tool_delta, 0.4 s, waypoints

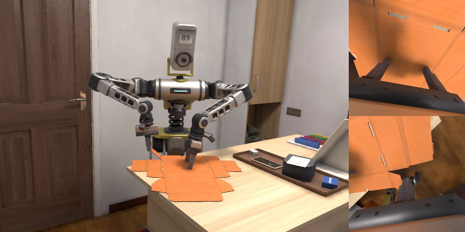R -110 455 1379, 11 99 1, -99 11 -8, 0. L 85 491 1293, -21 98 -2, 9 0 -100, 89. Base. Camera 507, 1 20 98, 100 -4 0

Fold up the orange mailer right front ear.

R500447492538500500500 L503499511500500500501 B500500500
